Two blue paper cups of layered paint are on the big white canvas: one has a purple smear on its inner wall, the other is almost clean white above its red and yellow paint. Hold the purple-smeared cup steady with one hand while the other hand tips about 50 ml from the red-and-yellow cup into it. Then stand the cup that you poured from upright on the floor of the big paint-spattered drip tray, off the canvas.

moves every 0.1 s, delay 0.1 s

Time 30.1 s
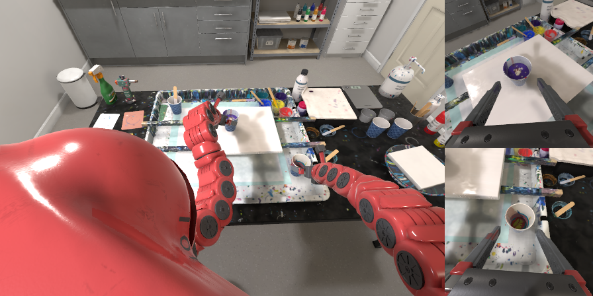C550 R586677370501578563600499498080e581591291 L507656420533570563588500453080e498625332

R500495494498500500500 L493478488
R499498497
hold
hold
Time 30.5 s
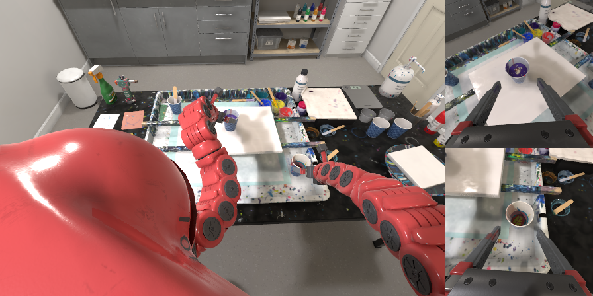C550 R586676369501579561600499498080e580588290 L505650416533571563588500453080e500620331

hold
L500498499
hold
hold
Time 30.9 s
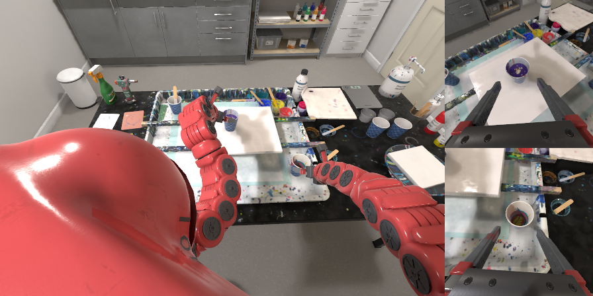C550 R586676369501580561600499499080e580587290 L505650416533571563588500453080e500620331

hold
R499499498 L499498499
hold
hold
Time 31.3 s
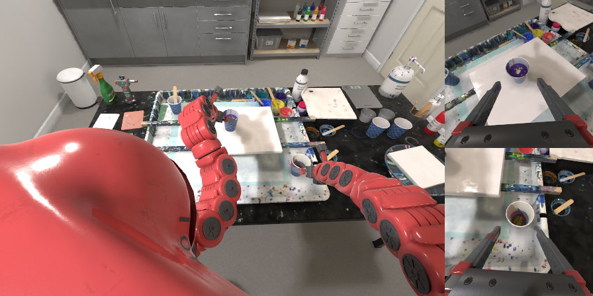C550 R586676368501580560600499499080e580587290 L505650416533571563588500453080e500620331

L500498499
R500498499
hold
hold
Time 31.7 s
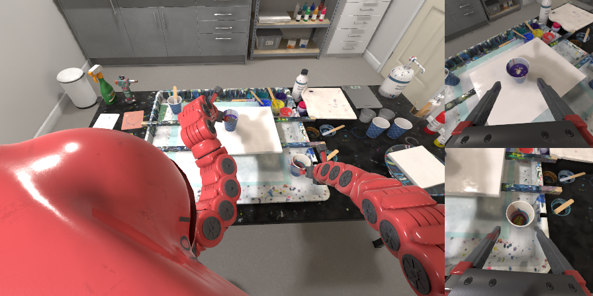C550 R586676368501580560600499499080e580588290 L505650416533571563588500453080e500620331

hold
hold
hold
hold
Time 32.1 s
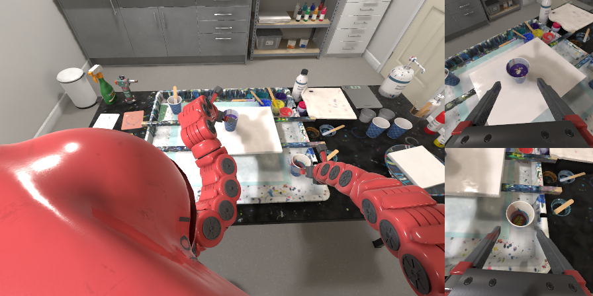C550 R586676368501580560600499499080e580587290 L505650416533571563588500453080e500620331

hold
hold
R500504503502500500500 L502506503
R500510508505500501500 L504515508
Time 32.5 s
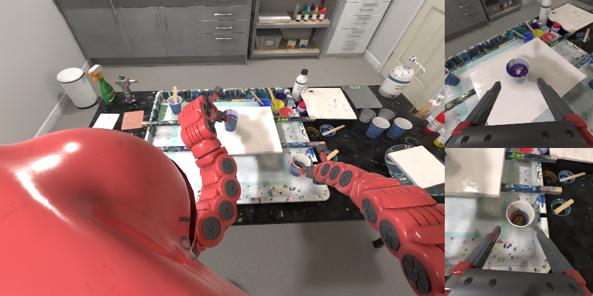C550 R586676369501580561600499499080e580587290 L505650416533571563588500453080e500620331

R499520517509500501500 L508529515
R499528524512500501500 L512540522
R500534530511500500500 L516547528
R501536532 L518548531500500500500
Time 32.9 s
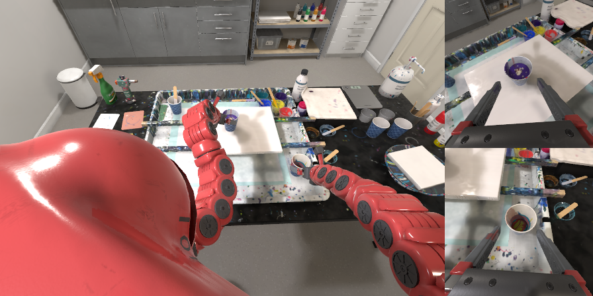C550 R585682374500574567600501499080e582595291 L507659422533571562588500453080e498623332

R502533528 L517543530
R502529522 L514536526
R502522516 L511527519
R503514512 L508518514
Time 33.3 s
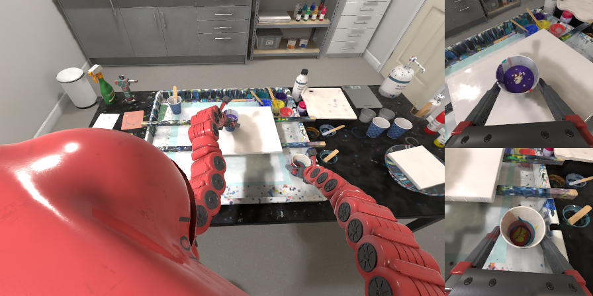C550 R585692383500571570600502499080e580612295 L513672431533571562588500453080e493627338

R503509505 L506512507
hold
hold
R500499498501500499497 L500499499500500500497
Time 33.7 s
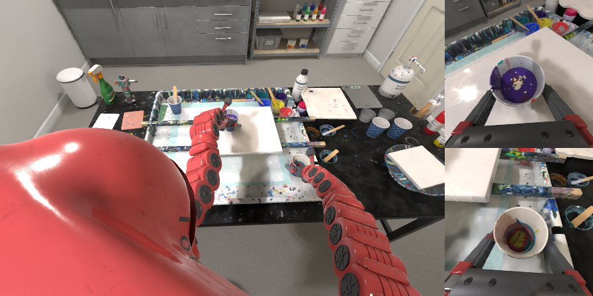C550 R586696386500571570600501499080e577621295 L514676434533571562589500454080e490628341

L500498499500500500496
hold
R500498498500500500497 L500498499500500500497
hold
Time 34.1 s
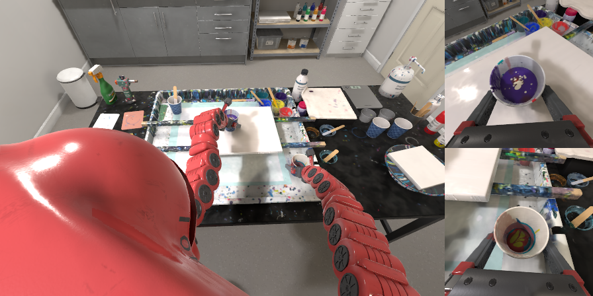C550 R586696386501571571600500499074e576621295 L514676434533571562589500454073e489628341

R499498498500500500497 L500498498500500500497
hold
R500497498500500500497 L500498498501500500497
hold
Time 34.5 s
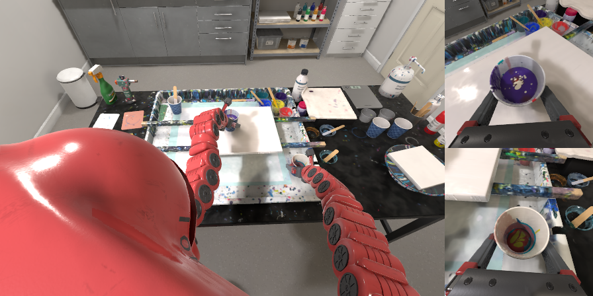C550 R586696386501571571600500499068e576621295 L514676434533571562589500454067e489628341

R500498498500500500497 L500498499500500500497
hold
R499498498500500500497 L500498499500500500497
hold
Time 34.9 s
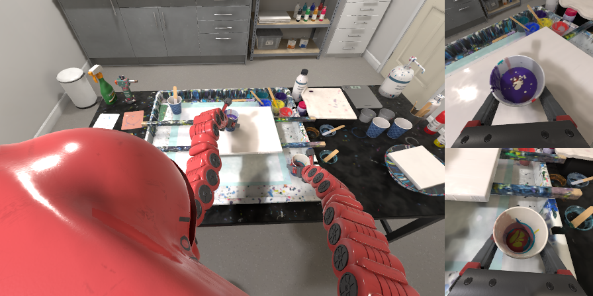C550 R586696386501571571600500499065e576621296 L514676434533571562589500454063e490628341

hold
R499497498
R499491498501500501497 L500492499500500500497
R500485498501500501496 L500486499500500500496
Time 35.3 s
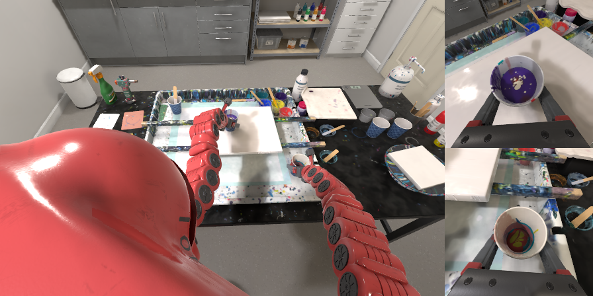C550 R586696386501571570600500499063e576621296 L514676434533571562589500454062e489628341

R500481498500500500508 L500480499500500500508
R500480498500500500508 L501479498
R500484498 L500484498500500500508
hold
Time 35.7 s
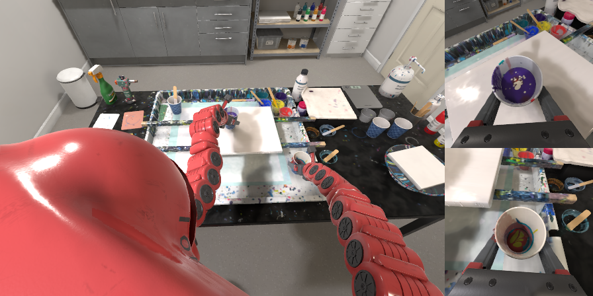C550 R586691386501571571600500499061e578614297 L514672434533571562589500453060e490627341

R499495498
hold
hold
L500497498
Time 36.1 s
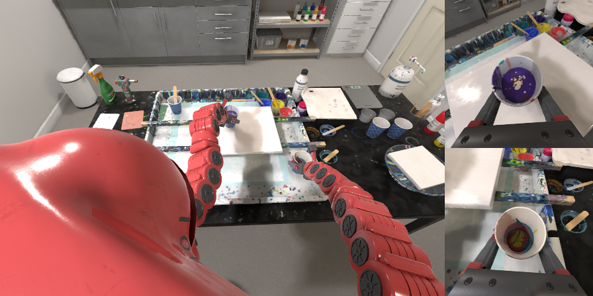C550 R586689386501571571600500499061e579611297 L514670434533571562589500454059e491626341

hold
hold
R500498499500500500508
hold
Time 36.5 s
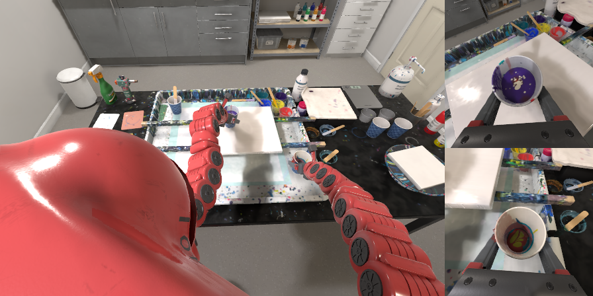C550 R586689386501571571600500499061e579611297 L514670434533571562589500454059e491626341

hold
hold
hold
hold
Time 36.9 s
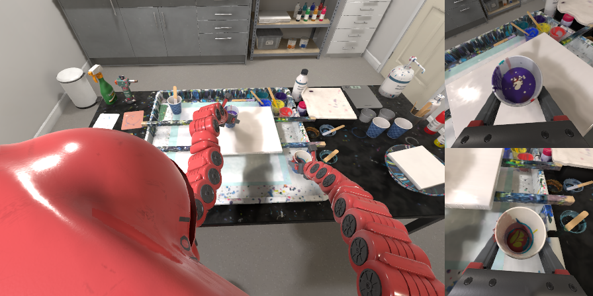C550 R586689386501571570600500499061e579611297 L514670434533571562589500454059e491626341

hold
hold
Re500508498
R500495499501499500500 L502497497501501500500
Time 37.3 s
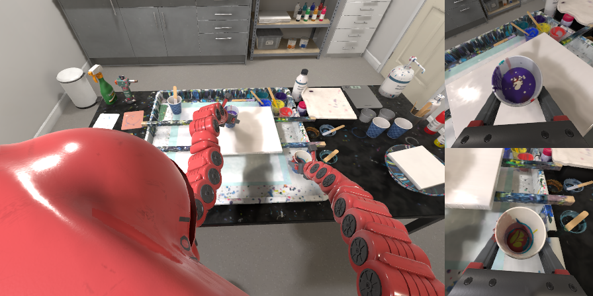C550 R586689386501571570600500499061e579611297 L514670434533571562589500454059e491626341

R499491499501497499500 L505497493501503500500
R498482501501494498500 L510497486501506500500
R496473504501490497500 L516498479500510500500
R494462507501486496500 L523499470500514500500
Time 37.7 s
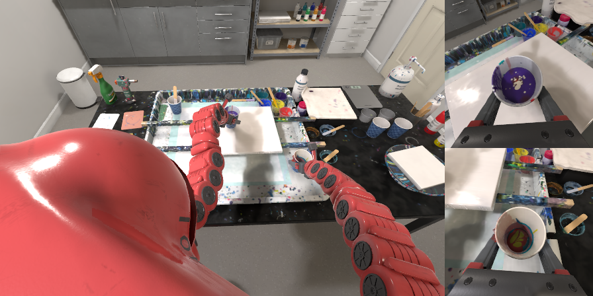C550 R586687386499571571600499502061e580611296 L516670432535571562587500451059e492626340

R494452510502483495500 L529499463500517500500
R491445510502479495500 L533498457500520500500
R491440511502478494500 L536498453500522500500
R491439510502477493500 L537498451500523500500
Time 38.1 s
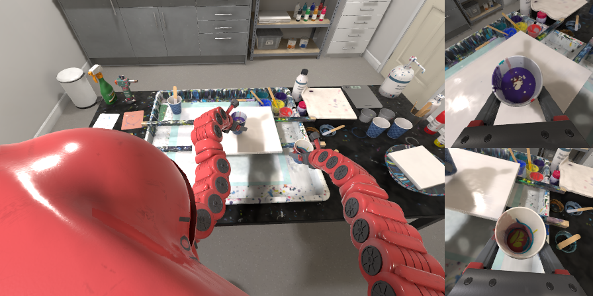C550 R584673390490570571598493520061e582607295 L524670422545571555577500436059e496627335

R488440509503478491500 L538498450500524500500
R484448505505481488500e491498502 L538498450500524500500
R481458500507486484500e476513495 L538498449500525500500
R481469495509491481500e460529489 L539499447499525500500
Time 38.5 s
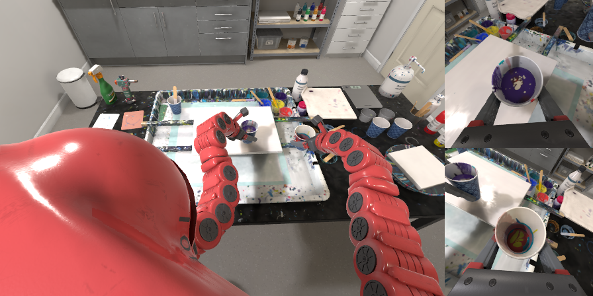C550 R580656393482570569590483541061e583603296 L535670407557571542559501420059e501628329

R482476493511496480500 L537497448500524500500e513503489
R484480492511499479500 L537497449500524500500
R485483491511501479500 L536498450500524500500
R488485491511502478500 L534498453500523500500
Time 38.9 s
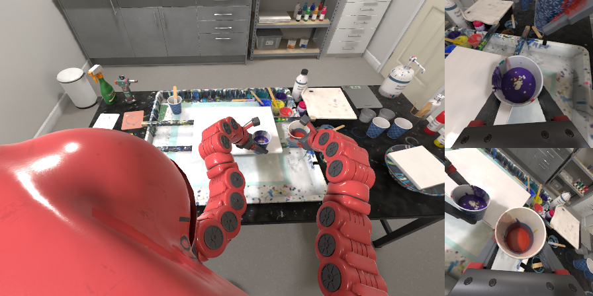C550 R574649391491565576581460543061e569613293 L547670392565571527537501407059e506629325

R488487491512501478500 L529497459500520500500
R489488492511501478500 L524497466500516500500
R491488493511501479500 L518498475500512500500
R492490495510501481500 L512498482
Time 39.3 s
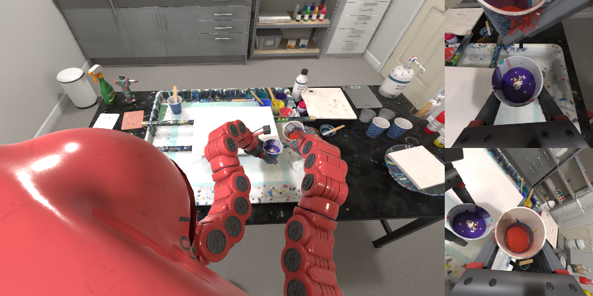C550 R571645389505556583570439537061e552621288 L555670380569571513518501402059e510629322

R495492497509500483500
R496495498507500486500 L502498494500502500500
R499494499506500489500
R500495499504500493500
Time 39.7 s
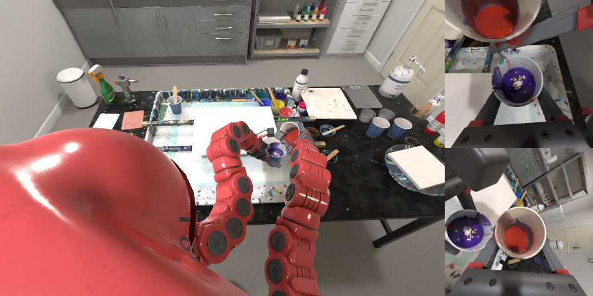C550 R569643388515547587558425531061e543627284 L558670377570571510513501401059e511629322

hold
hold
hold
hold
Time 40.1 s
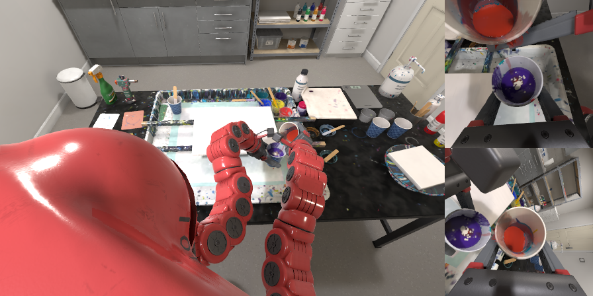C550 R569643388517544588555421529061e541628283 L558670377570571509513501401059e511629322

hold
hold
hold
hold
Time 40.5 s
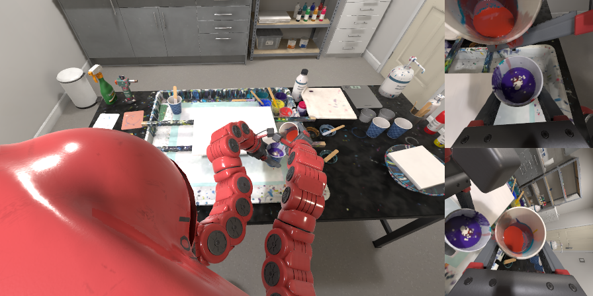C550 R569643388517544588555421529061e541628283 L558670377570571509513501401059e511629322

hold
hold
hold
hold
